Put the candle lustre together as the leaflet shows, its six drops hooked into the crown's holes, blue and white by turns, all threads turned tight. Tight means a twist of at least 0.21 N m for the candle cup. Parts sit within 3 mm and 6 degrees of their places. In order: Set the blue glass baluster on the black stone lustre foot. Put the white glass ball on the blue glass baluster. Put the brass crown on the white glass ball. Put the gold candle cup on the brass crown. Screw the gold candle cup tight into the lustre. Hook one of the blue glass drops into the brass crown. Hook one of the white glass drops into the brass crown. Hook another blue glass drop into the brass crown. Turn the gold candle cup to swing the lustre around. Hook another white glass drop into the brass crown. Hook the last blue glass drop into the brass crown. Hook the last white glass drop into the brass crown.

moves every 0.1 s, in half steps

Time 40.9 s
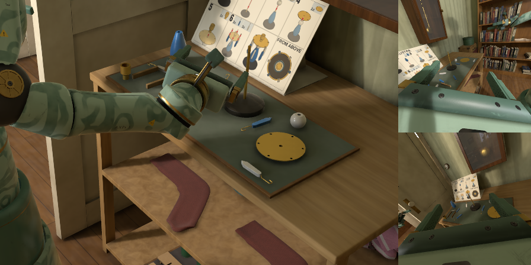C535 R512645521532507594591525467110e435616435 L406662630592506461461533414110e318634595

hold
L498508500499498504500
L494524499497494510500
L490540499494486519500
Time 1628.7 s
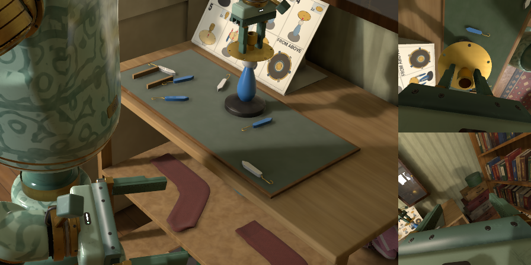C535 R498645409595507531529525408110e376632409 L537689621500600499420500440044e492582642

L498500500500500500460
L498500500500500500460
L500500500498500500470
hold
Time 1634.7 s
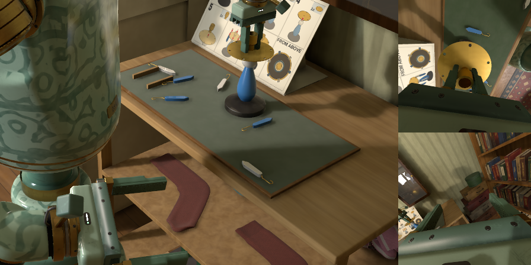C535 R498645409595507531529525408110e376632409 L537689621500600499420500440029e491582642

L500502500500500500515
L500500500
hold
hold
L500500502500500500460
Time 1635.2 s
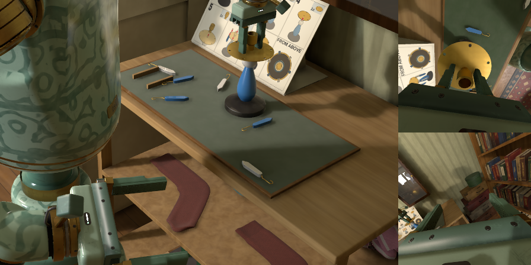C535 R498645409595507531529525408110e376632409 L537689621500600499420500440044e492582642

L500500502500500500460
L498500500500500500460
L500500500500500500490
L500500500498500500490
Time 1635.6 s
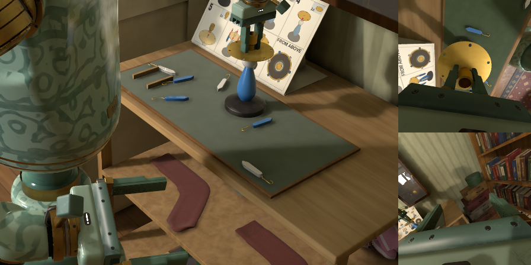C535 R498645409595507531529525408110e376632409 L537689621500600499420500440029e491581642

L500500500498500500490
L500500500500500500500
hold
hold
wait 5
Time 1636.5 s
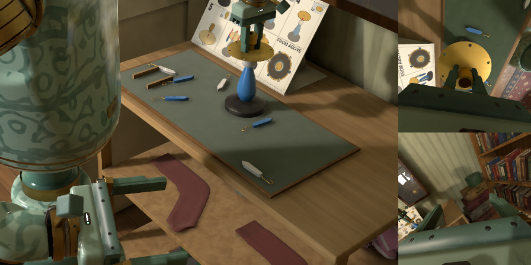C535 R498645409595507531529525408110e376632409 L537689621500600499420500440029e491582642

L500500500500500500515
hold
hold
hold
L498500500500500500460
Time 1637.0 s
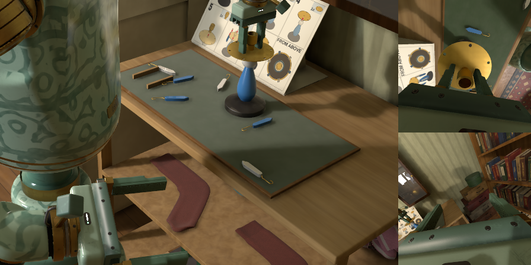C535 R498645409595507531529525408110e376632409 L537689621500600499420500440044e491582642

L498500500500500500460
L500500500500500500461
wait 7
L500502500
hold
hold
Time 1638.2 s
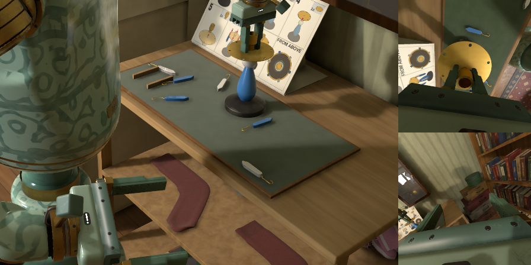C535 R498645409595507531529525408110e376632409 L537689621500600499420500440029e491582642

L500502500500500500515
L500500500
hold
hold
hold
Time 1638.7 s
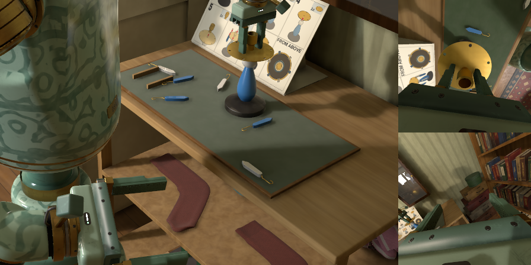C535 R498645409595507531529525408110e376632409 L537689621500600499420500440044e492582642

L498500500500500500460
L498500500500500500460
L500500502500500500468
hold
hold
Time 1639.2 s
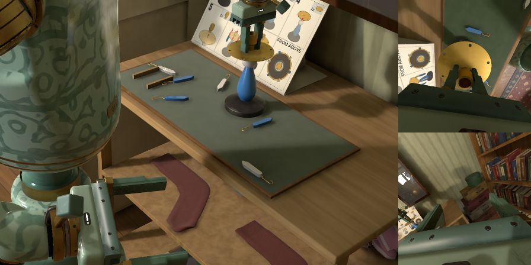C535 R498645409595507531529525408110e376632409 L537689621500600499420500440029e491582642

hold
hold
L500502500
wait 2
L500502500500500500515
hold
L500500500
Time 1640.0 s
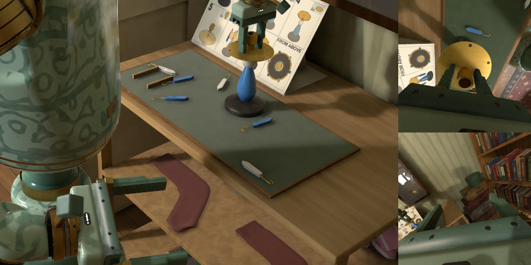C535 R498645409595507531529525408110e376632409 L537689621500600499420500440044e492582642

hold
L498500500500500500460
L498500500500500500460
L500500500498500500471
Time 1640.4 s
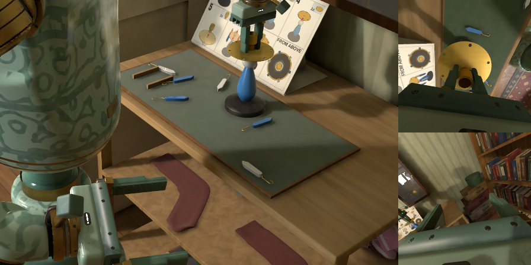C535 R498645409595507531529525408110e376632409 L537689621500600499420500440029e492581642

hold
hold
L500500500500500500500
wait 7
L500500500500500500515
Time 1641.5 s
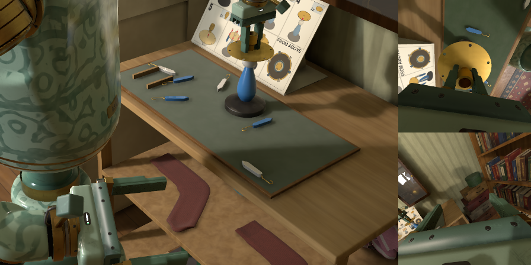C535 R498645409595507531529525408110e376632409 L537689621500600499420500440029e491582642

hold
hold
hold
L498500500500500500460
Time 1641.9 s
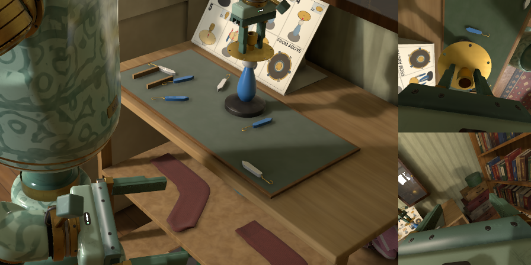C535 R498645409595507531529525408110e376632409 L537689621500600499420500440042e491582642

L498500500500500500460
L500500500500500500471
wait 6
L500502500500500500515
L500500500
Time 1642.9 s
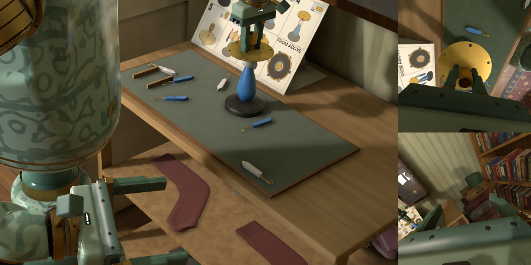C535 R498645409595507531529525408110e376632409 L537689621500600499420500440040e492581642

hold
hold
L498500500500500500460
L498500500500500500460
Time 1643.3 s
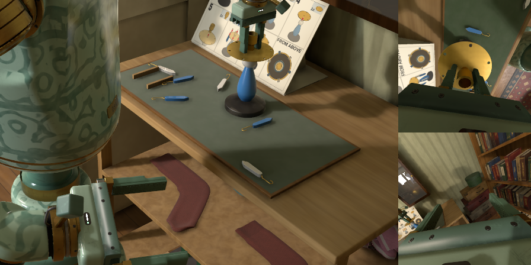C535 R498645409595507531529525408110e376632409 L537689621500600499420500440029e492581642

L500500500500500500464
hold
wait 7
L500502500500500500515
L500500500
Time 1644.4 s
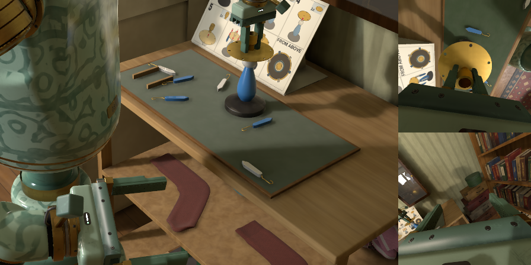C535 R498645409595507531529525408110e376632409 L537689621500600499420500440042e492581642

hold
hold
L498500500500500500460
L498500500500500500460
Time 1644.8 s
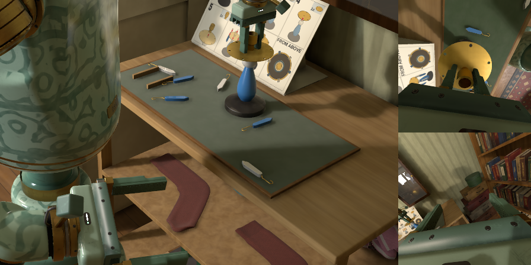C535 R498645409595507531529525408110e376632409 L537689621500600499420500440029e492581642

L500500500500500500465
hold
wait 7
L500502500500500500515
L500500500
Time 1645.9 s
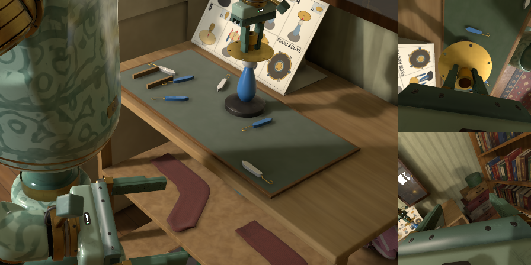C535 R498645409595507531529525408110e376632409 L537689621500600499420500440043e492581642

hold
hold
L498500500500500498460
L498500500500500498460
L500500500498500500468
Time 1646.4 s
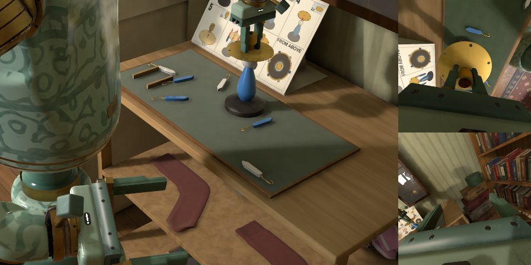C535 R498645409595507531529525408110e376632409 L537689621501600499420500440029e491581642

hold
hold
L500500500500500500500
hold
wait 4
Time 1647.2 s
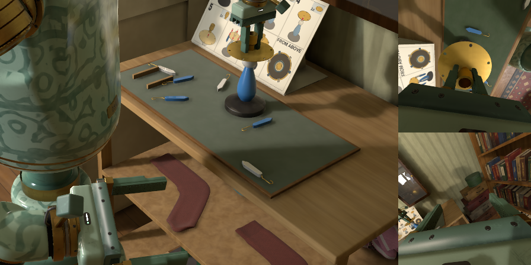C535 R498645409595507531529525408110e376632409 L537689621500600499420500440029e491582642

L500500500500500500515
hold
hold
hold
L498500500500500500460
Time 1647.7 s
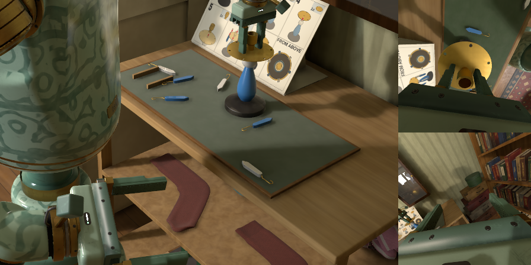C535 R498645409595507531529525408110e376632409 L537689621500600499420500440044e491582642

L498500500500500500460
L500500500500500500464
hold
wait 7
L500502500500500500515
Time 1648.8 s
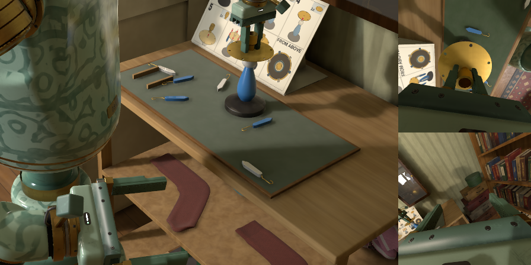C535 R498645409595507531529525408110e376632409 L537689621500600499420500440029e491581642

L500500500
hold
hold
L498500500500500500460
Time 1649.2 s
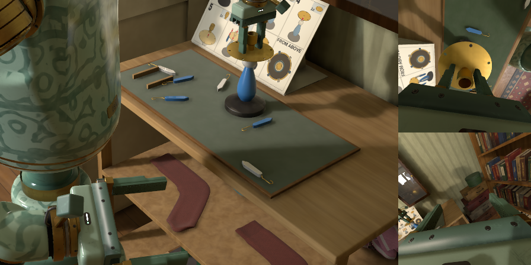C535 R498645409595507531529525408110e376632409 L537689621500600499420500440044e491581642

L498500500500500500460
L500500500500500500464
hold
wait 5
L500502500500500500515
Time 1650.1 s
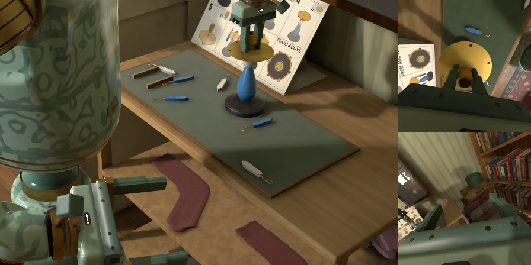C535 R498645409595507531529525408110e376632409 L537689621500600499420500440029e491581642

L500500500
hold
hold
L498500502500500500460
L498500502500500500460
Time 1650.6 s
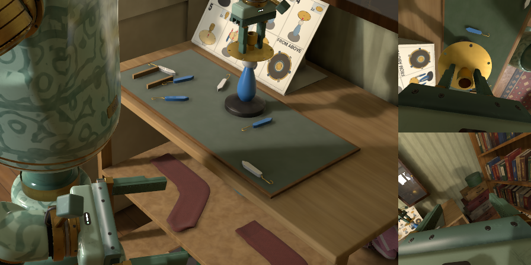C535 R498645409595507531529525408110e376632409 L537689621500600499420500440033e491581642

L500500500500500500467
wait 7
L500502500
hold
hold
L500502500500500500515
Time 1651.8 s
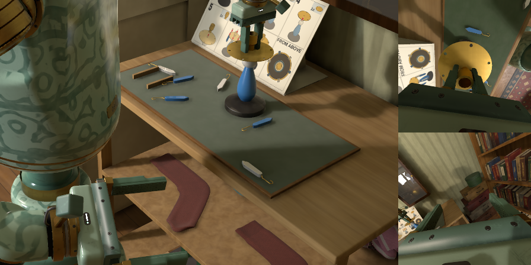C535 R498645409595507531529525408110e376632409 L537689621500600499420500440029e492581642

L500500500
hold
hold
L498500500500500500460
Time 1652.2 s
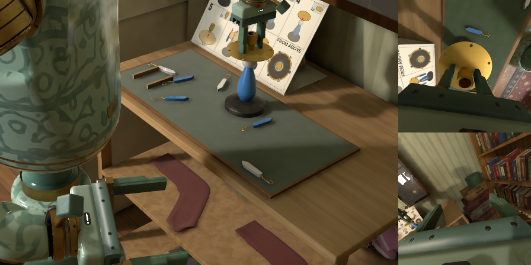C535 R498645409595507531529525408110e376632409 L537689621500600499420500440044e492581642

L498500500500500500460
L500500500500500500461
hold
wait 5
L500502500500500500515
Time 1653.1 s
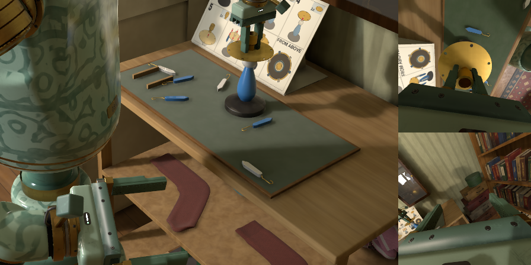C535 R498645409595507531529525408110e376632409 L537689621500600499420500440029e492581642

L500500500
hold
hold
L498500500500500500460
L498500500500500500460
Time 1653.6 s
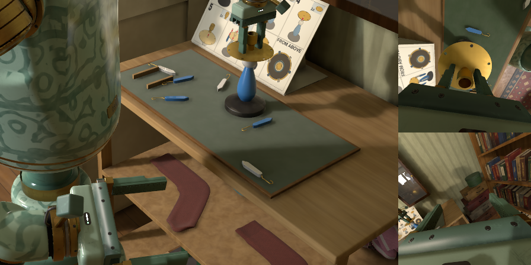C535 R498645409595507531529525408110e376632409 L537689621500600499420500440039e492581642

L500500500500500500461
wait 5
L500502500
hold
hold
L500500500500500500515
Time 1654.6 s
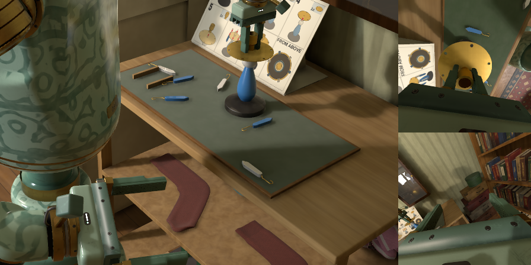C535 R498645409595507531529525408110e376632409 L537689621500600499420500440029e492581642

hold
hold
hold
L498500500498500500460
L498500500498500500460
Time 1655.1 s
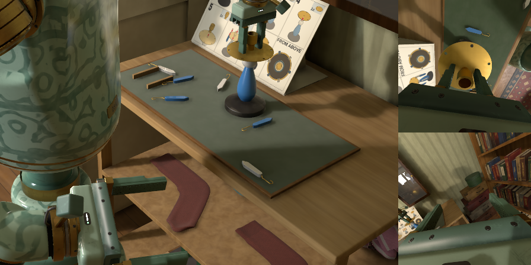C535 R498645409595507531529525408110e376632409 L537689621500600499420499440044e492581642

L500500500500500500460
L500500500500500500490
L500500500500500500490
L500500500500500500490
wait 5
